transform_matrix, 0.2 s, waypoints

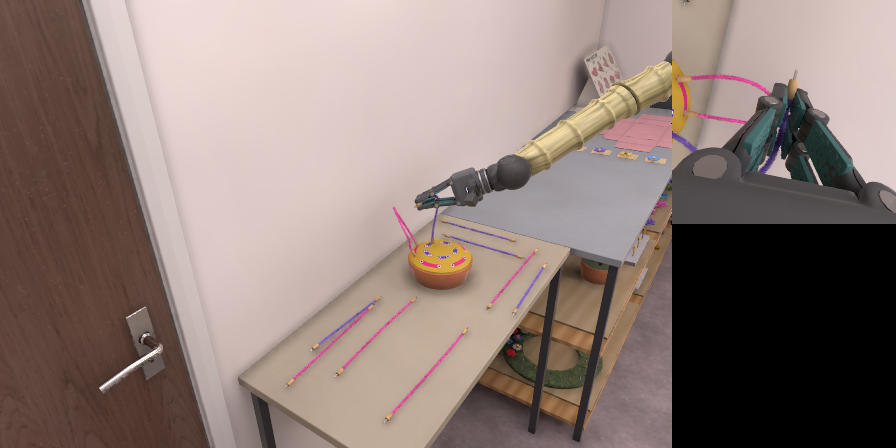R 872 -207 243, 84 41 -36, 41 -2 91, 6. Base. Camera 282 865 847, 56 -68 -48, -79 -61 -8
matrix: -0.369 0.407 0.836 0.872 0.910 -0.023 0.414 -0.207 0.188 0.913 -0.361 0.243; gripper: 0.006
base: 0.000 0.000 0.000

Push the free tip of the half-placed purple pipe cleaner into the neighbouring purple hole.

matrix: -0.356 0.355 0.865 0.864 0.930 0.227 0.290 -0.215 -0.093 0.907 -0.411 0.234; gripper: 0.000
base: 0.000 0.000 -0.001
